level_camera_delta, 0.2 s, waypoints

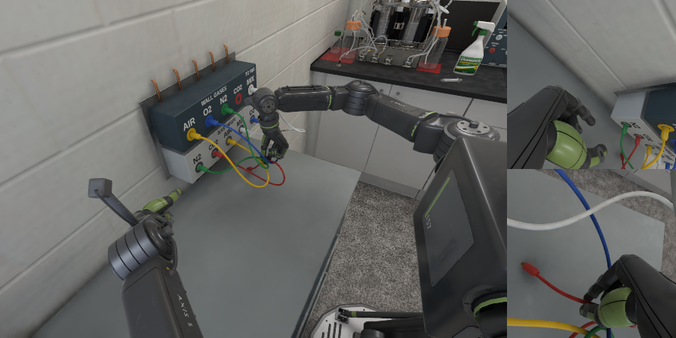R 18 578 694, -37 87 -32, 75 48 45, 0, tips 15 38 126, 16 56 127, 6 44 74, -10 40 66, -21 39 60. L -197 410 379, 28 27 92, 80 -60 -7, 17, tips 15 -24 124, 15 -69 125, 7 -43 74, -10 -40 66, -21 -39 59. Base. Camera 694, -3 66 75, 100 4 0

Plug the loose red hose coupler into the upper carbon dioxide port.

R500500500t501507499i501492498m500500500r500500499l501500499 L500500500t500500500i499500500m500500500r500500499l500500500 B500500500
